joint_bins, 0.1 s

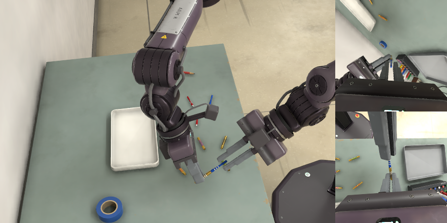R joints 84 32 -89 55 -78 19 159, 604 -184 125, -5 39 -92, 71 66 24, 6. L joints 117 -10 -143 98 -10 -32 -163, 556 -143 156, 66 -49 -57, 17 83 -52, 12. Torso joints 766. Camera 1111 234 955, -52 -50 -69, -65 76 -7

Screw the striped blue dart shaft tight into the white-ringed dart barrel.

128 128 128 128 128 128 128 0 124 133 133 128 125 127 122 27 127
